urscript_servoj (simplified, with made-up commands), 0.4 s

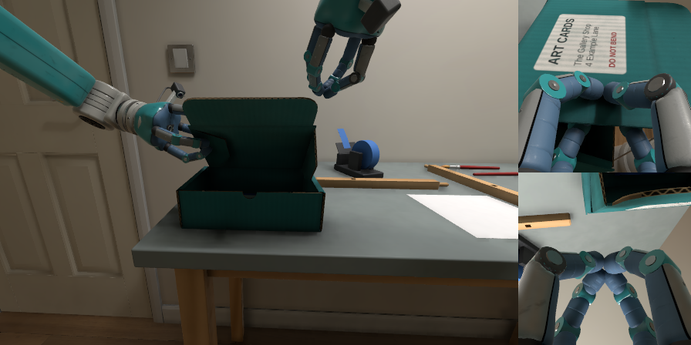R joints 88 44 -51 107 71 -94 33, 517 -96 1011, 49 15 -86, 61 65 46, 4, tips 0 -10 120, 8 0 119, 0 8 120, -7 0 119. L joints 103 41 -130 64 -143 -72 55, 545 86 928, -20 -94 -28, -9 -26 96, 7, tips 0 8 117, 11 0 119, 0 -12 119, -13 0 118. Torso joints 343. Base. Head 0 16. Camera 171 0 980, 96 0 -28, 0 -100 0
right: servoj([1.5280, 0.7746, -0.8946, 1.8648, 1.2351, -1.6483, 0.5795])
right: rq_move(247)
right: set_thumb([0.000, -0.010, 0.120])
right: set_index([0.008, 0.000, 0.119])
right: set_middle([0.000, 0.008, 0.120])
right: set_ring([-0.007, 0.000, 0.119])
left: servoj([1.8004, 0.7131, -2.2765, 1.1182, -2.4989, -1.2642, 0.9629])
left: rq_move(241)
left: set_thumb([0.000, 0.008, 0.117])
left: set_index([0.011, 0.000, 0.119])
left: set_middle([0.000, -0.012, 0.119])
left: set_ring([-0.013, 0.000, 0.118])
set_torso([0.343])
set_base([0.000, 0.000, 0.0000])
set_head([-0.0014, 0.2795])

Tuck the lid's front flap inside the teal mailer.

right: servoj([1.6367, 0.4942, -0.8867, 1.5155, 1.3748, -1.6726, 0.5608])
right: rq_move(226)
right: set_thumb([0.000, -0.014, 0.123])
right: set_index([0.014, 0.000, 0.124])
right: set_middle([0.000, 0.014, 0.123])
right: set_ring([-0.013, 0.000, 0.124])
left: servoj([1.8052, 0.7149, -2.2789, 1.1273, -2.5043, -1.2531, 0.9565])
left: rq_move(255)
left: set_thumb([0.001, -0.005, 0.108])
left: set_index([-0.016, 0.000, 0.096])
left: set_middle([0.003, 0.014, 0.098])
left: set_ring([0.007, 0.000, 0.103])
set_base([0.000, 0.000, 0.0001])
